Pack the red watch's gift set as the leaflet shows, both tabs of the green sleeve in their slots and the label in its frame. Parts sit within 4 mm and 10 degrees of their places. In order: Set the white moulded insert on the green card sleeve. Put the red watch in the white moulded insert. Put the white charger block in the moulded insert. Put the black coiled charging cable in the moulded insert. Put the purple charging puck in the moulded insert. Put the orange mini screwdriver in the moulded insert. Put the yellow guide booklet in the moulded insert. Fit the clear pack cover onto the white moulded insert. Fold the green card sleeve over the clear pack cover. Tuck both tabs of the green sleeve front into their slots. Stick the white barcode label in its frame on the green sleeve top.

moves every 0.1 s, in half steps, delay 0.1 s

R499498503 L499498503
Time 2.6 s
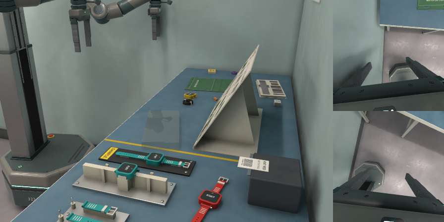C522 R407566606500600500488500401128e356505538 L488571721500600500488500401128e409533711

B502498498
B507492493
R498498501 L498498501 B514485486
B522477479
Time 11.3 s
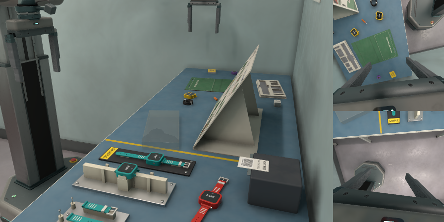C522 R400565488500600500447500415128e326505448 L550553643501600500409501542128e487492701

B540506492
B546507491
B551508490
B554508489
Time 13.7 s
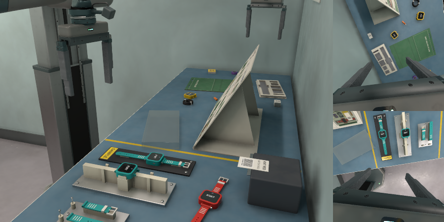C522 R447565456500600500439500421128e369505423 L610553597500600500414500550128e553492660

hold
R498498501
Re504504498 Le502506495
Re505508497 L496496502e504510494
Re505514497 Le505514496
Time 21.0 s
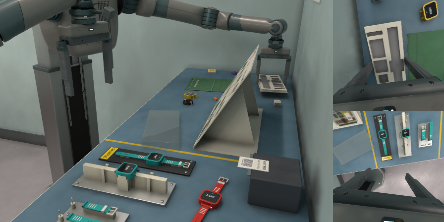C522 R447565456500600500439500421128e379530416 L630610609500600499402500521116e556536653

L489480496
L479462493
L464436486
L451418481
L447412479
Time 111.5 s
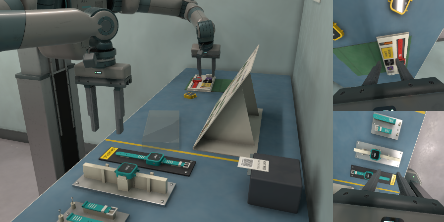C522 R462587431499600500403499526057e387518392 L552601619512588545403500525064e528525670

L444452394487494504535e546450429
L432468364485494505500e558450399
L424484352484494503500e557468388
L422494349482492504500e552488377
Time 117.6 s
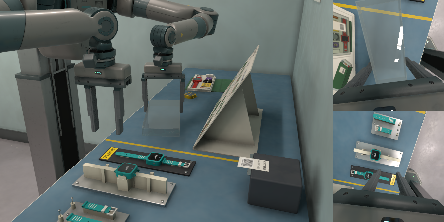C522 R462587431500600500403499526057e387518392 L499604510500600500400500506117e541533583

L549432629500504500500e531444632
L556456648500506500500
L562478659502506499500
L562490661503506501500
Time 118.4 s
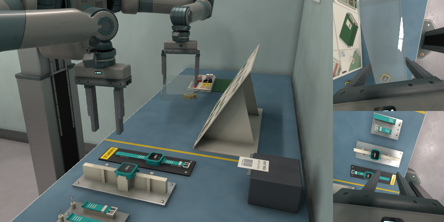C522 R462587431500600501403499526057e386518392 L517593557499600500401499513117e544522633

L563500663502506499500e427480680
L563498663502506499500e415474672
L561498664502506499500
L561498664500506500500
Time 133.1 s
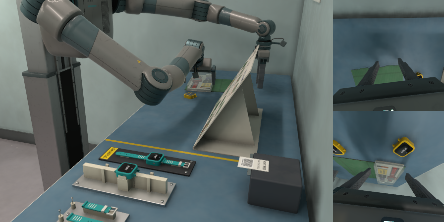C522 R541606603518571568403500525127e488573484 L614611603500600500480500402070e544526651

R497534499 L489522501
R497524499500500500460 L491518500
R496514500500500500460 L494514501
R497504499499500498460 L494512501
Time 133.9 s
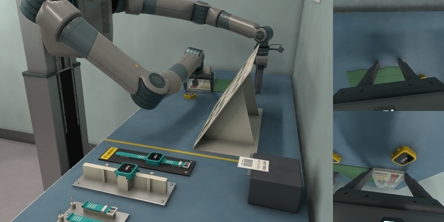C522 R541613603518571568403499526116e486576484 L612617603500600500480500402069e544529651

hold
L497504499500500500500
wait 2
L494500501
L492496502
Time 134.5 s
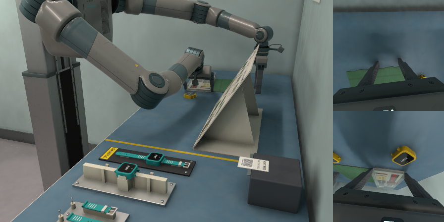C522 R541613603518571568403499526116e486576485 L612617603500600500480500402070e544529650

L487496504
L482494504
hold
L489494501
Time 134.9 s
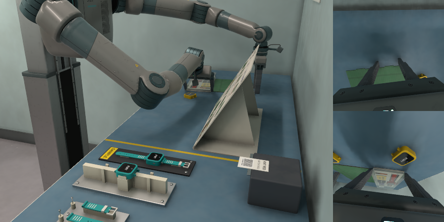C522 R541613603518571568403499526116e486576485 L611617604500600500480500402070e543529652

L492494502504500500500
L494492501509500500500
L494490501515498499500
L494488501519498498500
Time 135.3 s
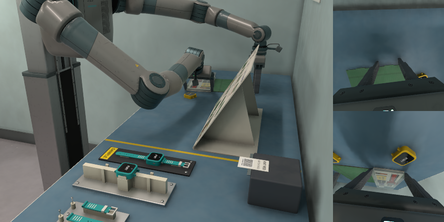C522 R541613603517571568403499526116e486576485 L610617604501600501479502402070e543528653

L494488501521498497500
L494488501516500497500
L492490502511504499500
L490492503505508502500
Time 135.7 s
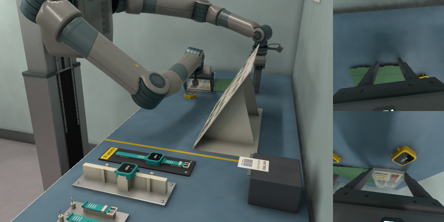C522 R541613603517571568403499525116e486576485 L610615604503599512479512403070e545526650

L489490501503510505500
L491488500500510509500
L491482500497508517500
L487474502496504524500
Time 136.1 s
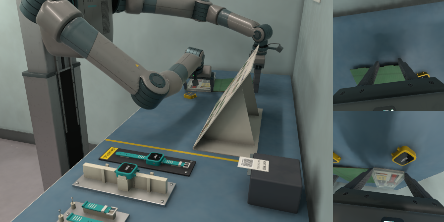C522 R541613603517571568403499525116e486576485 L610614604503599513474514404069e545526649

L484464503494502529500
L478452504492500533500
L471440505492498535500
L463432507495498536500
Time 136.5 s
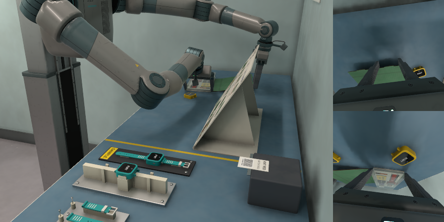C522 R541613603517571568403499525116e486576485 L609609604489599510472506404070e546525644

L453426509500498533500
L444420514504500531507
L430418521505500529500e502468508
L417418527505502524507e494464538
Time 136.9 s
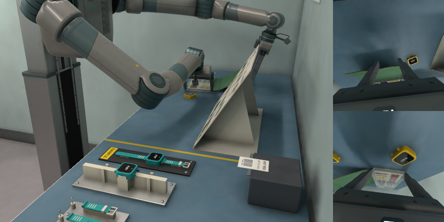C522 R541613603517571568403499525116e486576485 L603598606471595508474500404075e548521641

L411426532504502518500
L408436536503502512506
L405442537
L399444540503502501506e462470601
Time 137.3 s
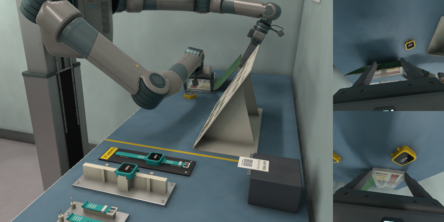C522 R541613603518571568403499525116e486576485 L590586610461592510473499404088e545516651

L390450540500502496500e453466609
L383458543501500493506e443472612
L376474542499500494500e439486607
L372490544499500494506e435496600
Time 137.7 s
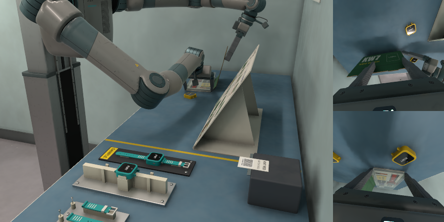C522 R541613603518571568403499525116e486575485 L574578617463592511473501404100e538511669

L372512544500500496500e434506594
L376530542500500496506e435512585
L386546540
L398556536500498500508
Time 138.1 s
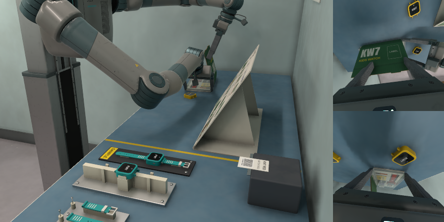C522 R541613603518571568403499525116e486576485 L554579624468594511473502404112e526510686

L413568536501498502500
L423574533
L427576529503498501500
L430572525
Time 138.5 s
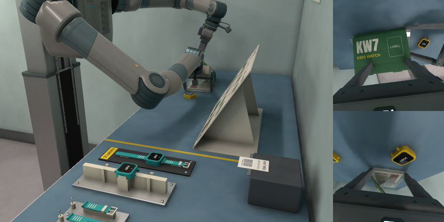C522 R541613604517571568403500525116e486576485 L539589629468594511474502403120e518514695

L435568518
L444562514501500502500
L456552510
L469540509
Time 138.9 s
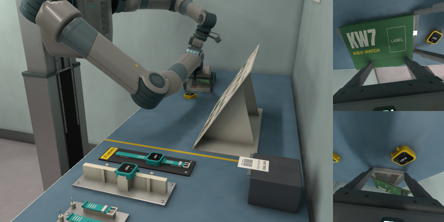C522 R541613604517571568403500525116e486576485 L528601633468594511475503403120e513518699

L482524504500500500500
hold
hold
hold
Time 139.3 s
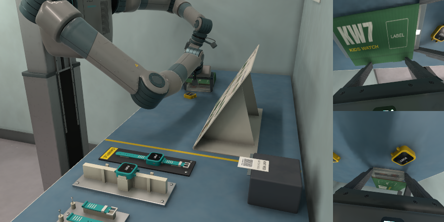C522 R541613604517571568403500525116e486576485 L525606634467594511476503403120e511519700

hold
L491514500498496501500
L485528501496492502500
L485536501496490502500
L487536502498490501500
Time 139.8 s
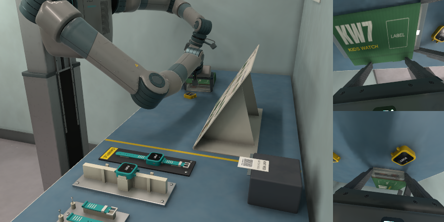C522 R541613604517571568403500525116e487576485 L524608634467594509477501403120e511520701

L487536502501490502500
L489534501504490500500
L496528500505488496500
L500518500504488489500
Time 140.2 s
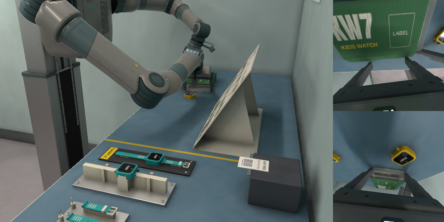C522 R541613604517571568403500525116e487576485 L522612634465594504483498401120e509521702

L504512500501490475500
L511508499500492462500
L516504497498494454500
L524502495498496454500
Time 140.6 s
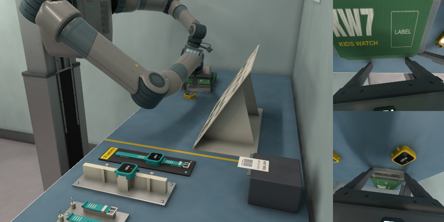C522 R541613604518571568403500525116e487576485 L522615634474597502487499401120e505521705

L530500492498496459500
L533498491501496466500
L531486491515496477500e534502474
L524476490535496485500
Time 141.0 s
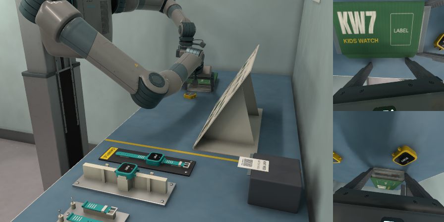C522 R542613603518571568404500526116e487576485 L524615633496600501487500401120e501520708

L520466490550498489500
L519464489557502488500
L524470490543516488500
L532478489528532489500
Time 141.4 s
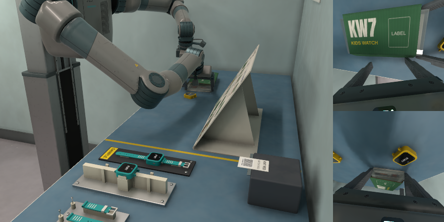C522 R542613603518571568404500526116e487576485 L526612633501597524486524404119e515522697

L536488492510544493500
L536494492499548494500
L529502495490538498500
L522506496485524501500
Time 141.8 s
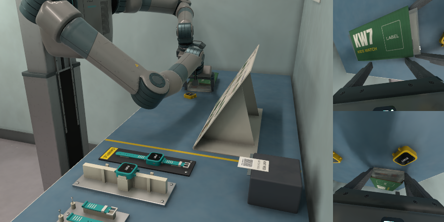C522 R542613603518571568404500526116e487576485 L530609632510594534466535413120e521524691

L514508497483510502500
L510508497483500502500
L510506497487494500500
L510506497488488499500
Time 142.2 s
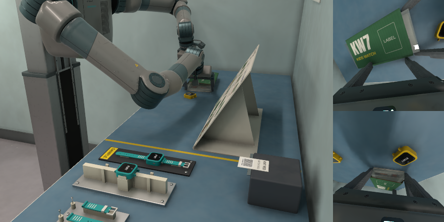C522 R542613603519571568404500526116e487576485 L532610632511596526454528415120e517522695

L512506497488486499500
L512508497487484500500
L512506497487484500500
hold
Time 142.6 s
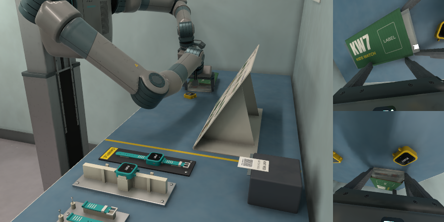C522 R542613603519571568404500526116e487576485 L532611632510596526455527415120e516522696

hold
hold
L512506497484484499500
L512508497484482499500
L513508496484480499500
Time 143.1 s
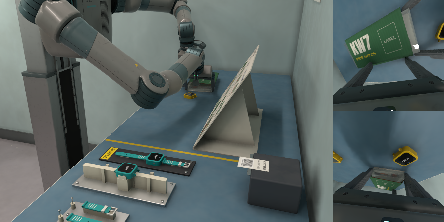C522 R542613603518571568403500526116e487576485 L532611632510596526456528415120e517522695

L513506496484478499500
L515506495484478499500
L515506495483478497500
L513506496483484497500
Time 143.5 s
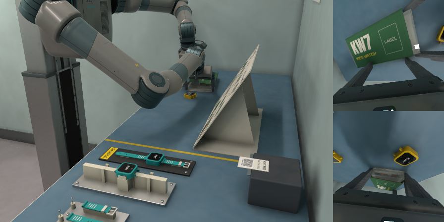C522 R542613603518571568403500526116e487575485 L532611632509596527459529413120e518523694

L512506497485490496500e481486520
L508506498486494498500e478488524
L506504499486498498500
L506504499486502498500
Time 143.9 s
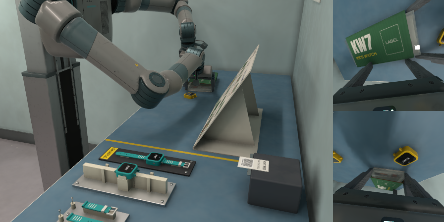C522 R542613603518571568403500526116e487575485 L532611632508596527462528412120e518522694

L504502500486504498500
L502502499488506499500
L500502500488508499500
L500506500487506502500
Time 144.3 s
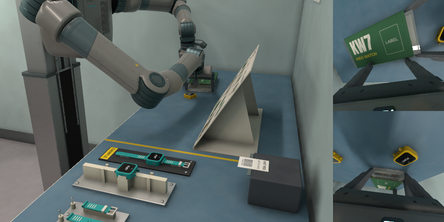C522 R542613603518571568404500526116e487575485 L532611632509597523459524412120e515521697

L502508499486504503500
L502510499487502504500
hold
R491506500498498501500 L505504497503500496500
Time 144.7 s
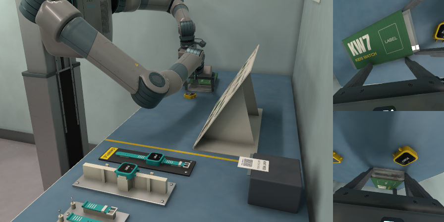C522 R542613603518571568404500526116e487575485 L532611632508598517455519413120e512520700

R491504500500498500500 L507496497515500490500
R491502500502498499500 L508492494521500488500
R491500500 L510488493518500487500
L506490495511502490500
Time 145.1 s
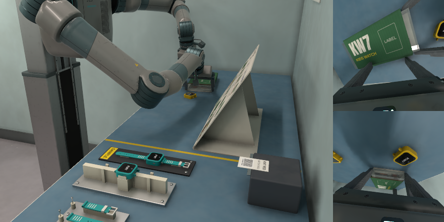C522 R542613603518571568404500527116e487576485 L532611632510597523455525414120e515521697

R490502503 L504492498505504493500
R490502503500496500500 L500496500
R490504503 L498496501
R492504502498498501500
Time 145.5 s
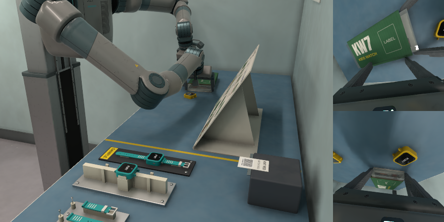C522 R542613603519571568404500527116e486576484 L532610632514595527453530417120e517522695

hold
hold
hold
R491502500498498501512 L500494500499500498500
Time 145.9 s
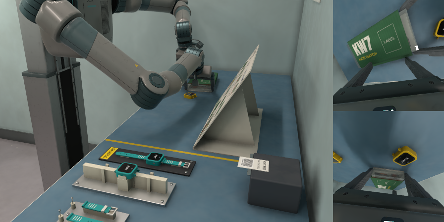C522 R542613603519571568404500527116e486576485 L532610632514595527453530417120e517522695

R491500500 L498486501496498500500
R494498501500498500500 L490468503492496502500
R497488499 L481448507488492503500
R497476493 L473424509484488508500
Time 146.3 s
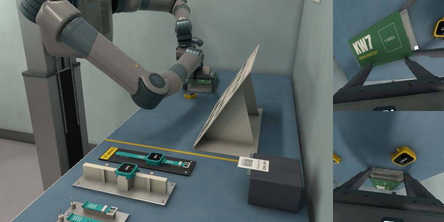C522 R541614603518571568403499526128e486576485 L531607632513596524454528416120e516521696

R495460485 L469410510480482510500
R492442479 L470412508477478511500
R492432479 L471428505474476510500
R495446485 L479454503479480508500
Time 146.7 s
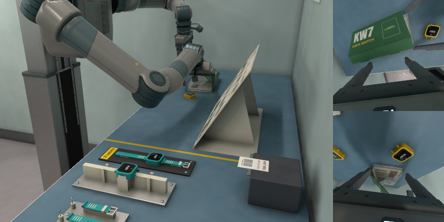C522 R541607601518571568403500526128e487574482 L527594634506599514461515409120e506515705

hold
hold
R498496496
hold
